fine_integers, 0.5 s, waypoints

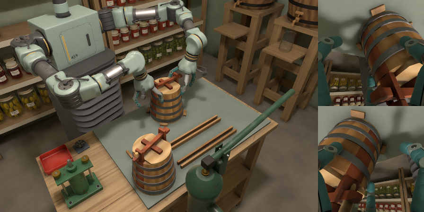R 459 105 152, 0 28 -96, -97 -22 -6, 111, tips 0 -63 147, 55 31 147, -55 32 147. L 510 278 152, -15 -25 -96, 70 -71 7, 111, tips 0 63 147, 55 -31 146, -55 -32 146. Base. Camera 1116 -499 856, -54 54 -65, 73 68 -4
45896,10519,15203,-22744,18102,2646,11056,0,-6330,14676,5463,3143,14691,-5508,3164,14664,50956,27775,15160,27312,11141,-3551,11089,0,6329,14663,5498,-3141,14645,-5509,-3203,14635,0,0,0

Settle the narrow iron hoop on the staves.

45355,9042,14991,-22673,18135,2643,10745,0,-5985,14702,5500,3153,14686,-5802,2236,14578,51197,29220,14871,27307,11145,-3604,10819,0,6030,14674,5483,-3160,14610,-5961,-2159,14617,-2,-11,-2
